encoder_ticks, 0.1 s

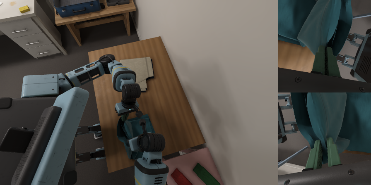R joints 117 25 -78 96 119 -101 -20, 414 -67 1033, -42 13 -90, 91 14 -40, 12. L joints 101 29 -58 110 108 -98 6, 392 54 1036, -31 -39 -87, -91 -16 39, 3. Torso joints 411. Base. Camera 446 -76 1763, 8 34 -94, 98 -21 0
3383,2337,1156,3141,3401,894,1817,12,3196,2382,1390,3297,3281,937,2121,3,411,0,0,2048

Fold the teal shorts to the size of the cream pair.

3365,2301,1145,3034,3386,865,1758,7,3182,2367,1382,3206,3277,919,2045,6,411,0,0,2048
